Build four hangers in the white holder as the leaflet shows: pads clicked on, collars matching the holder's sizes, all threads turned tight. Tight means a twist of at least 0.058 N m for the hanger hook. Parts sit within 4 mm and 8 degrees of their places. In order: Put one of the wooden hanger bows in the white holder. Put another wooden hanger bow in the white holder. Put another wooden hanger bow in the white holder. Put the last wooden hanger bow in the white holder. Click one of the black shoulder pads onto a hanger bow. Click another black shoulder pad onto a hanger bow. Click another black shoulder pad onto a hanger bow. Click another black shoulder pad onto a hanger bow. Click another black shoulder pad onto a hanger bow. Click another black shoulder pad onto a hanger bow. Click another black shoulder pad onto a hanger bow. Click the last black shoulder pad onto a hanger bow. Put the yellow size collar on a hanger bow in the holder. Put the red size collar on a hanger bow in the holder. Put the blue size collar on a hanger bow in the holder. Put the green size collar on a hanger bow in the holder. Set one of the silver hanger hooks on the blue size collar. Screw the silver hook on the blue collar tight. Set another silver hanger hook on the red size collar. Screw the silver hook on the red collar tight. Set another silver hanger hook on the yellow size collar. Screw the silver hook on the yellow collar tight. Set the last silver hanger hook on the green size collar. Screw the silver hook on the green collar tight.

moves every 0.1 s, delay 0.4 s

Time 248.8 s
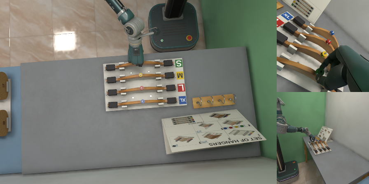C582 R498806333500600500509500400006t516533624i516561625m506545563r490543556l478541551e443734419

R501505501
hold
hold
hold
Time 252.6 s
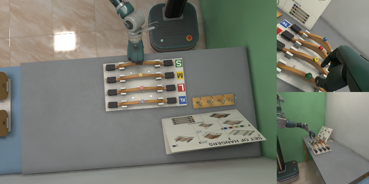C582 R498790333500600500509500400015t515526624i515568625m506544574r490540566l479539559e443720419

R507500498500503499500t499498500i500501500
R515503493500506497500
R526506486500510494500t500498500
R535508480499513492500t500499500
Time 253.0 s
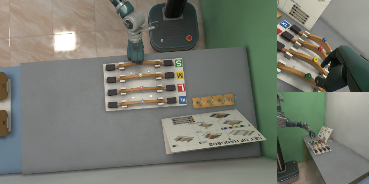C582 R498790333500600500509500400015t515526624i515568625m506544574r490540566l479539559e443719419

R541509477499516491500
R543510476498517490500
R544510476497517490500
R544510477497517490500e525526464
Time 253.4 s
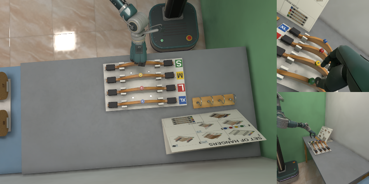C582 R503791330505600500501500400017t515525624i515569625m506544575r490540566l479539559e445723414

R544510477496517490500
R544510476495517491500
R544511477495518491500
R544511477495518491500
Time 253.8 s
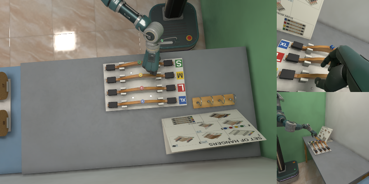C582 R521795320518598496478500403017t515524624i515569625m506544575r490540566l479539559e453735398

R544511478494517491500
R545511478493517492500e545526477
R545511478493517492500
R544511477492517493500
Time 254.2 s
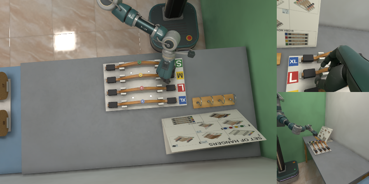C582 R540800310529594485454500411017t515524624i515569625m506544575r490540566l479539559e467747384

R540515480492516494500
R535520483493514495500
R524526489496509497500e535514497
R513529494497505498500e522510500
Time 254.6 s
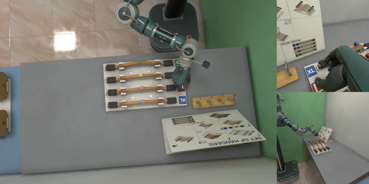C582 R559804300535588469434500425017t515524624i515569625m506544575r490540566l479539559e486758375

R504525499e511507503
R501516501
hold
R501501501
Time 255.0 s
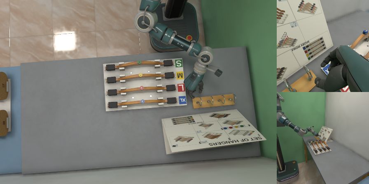C582 R573812292535582455421500439017t515524624i515569625m506544575r490540566l479539559e506767372

hold
hold
R502503499
R503507496
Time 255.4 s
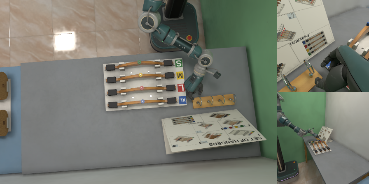C582 R574820291534581453419500441017t515524624i515569625m506544575r490540566l479539559e509769373

R505512492
R506515490
R507515490
R506514492
R506511494
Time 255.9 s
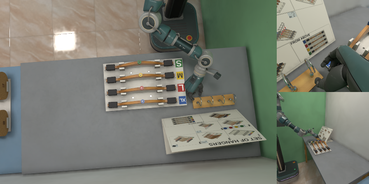C582 R575821290534581453419500441017t515524624i515569625m506544575r490540566l479539559e510769373

R505510495
R504507496
R503505498
hold
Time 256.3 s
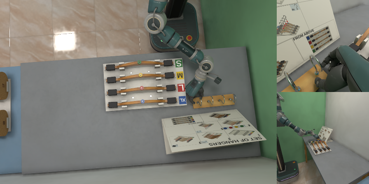C582 R577828286534581453420500441017t515524624i515569625m506544575r490540566l479539559e516770372

hold
hold
Rt500505500i500495500
hold
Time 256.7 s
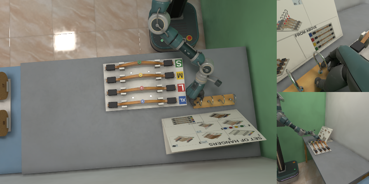C582 R579831284534581453420500441017t515524624i515569625m506544575r490540566l479539559e520771372

Ri500495500
Rt500504500i500494500
Rt500503500
Rt500503500i501494500
Rt500504500i501494500
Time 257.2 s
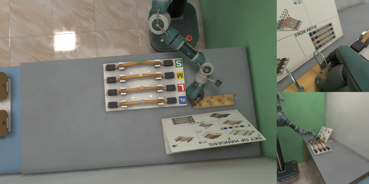C582 R579831284534581453420500441012t515528624i515566626m506544575r490540566l479539559e520771372

Rt500504500i501494500
Rt500504500i500499499
Rt500502499i500495498
Rt501507497i502490496m500500498r500500498l500500499
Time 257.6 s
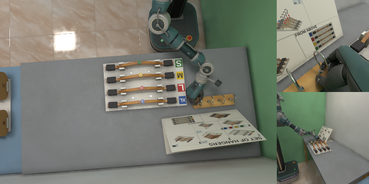C582 R579831284534581453420500441006t515531624i515560626m506544575r490540566l479539559e520771372

Rt501512496i503485495m500500497r500500497l501500497
Rt501514496i502485495m500500497
Ri502486495m500500497r500500497l501501497
Rm500500497r500500497l501500497
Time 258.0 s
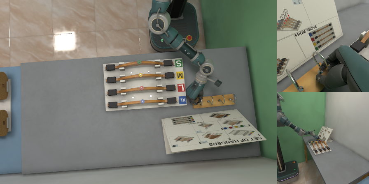C582 R579831284534581453420500441003t515534625i516558626m506544575r490540566l479539559e520771372

Rt502513496m500500497
Rm500500497r500500497l500500498
R500498500
R500496500m500500497r500501497l500501498
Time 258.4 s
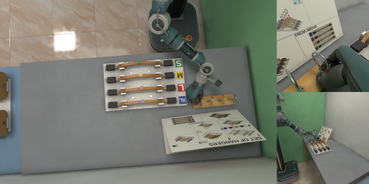C582 R579831284534581453420500441001t515534624i516556625m506544571r490540563l479539556e520771372

R500490501
R501484501e494493495
R496477501t503513496m500500497r500501499l500501499
R489473501
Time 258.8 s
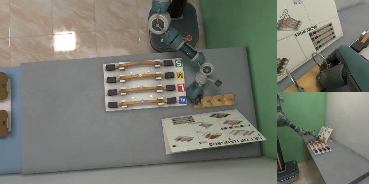C582 R579831283534581453420500441001t515534624i517556625m507544568r490540559l479540554e520771372

R476474501
R464476501500501500500m500501499r499501499l500501499
R454480501e459489505
R450482501500501500500e457487507
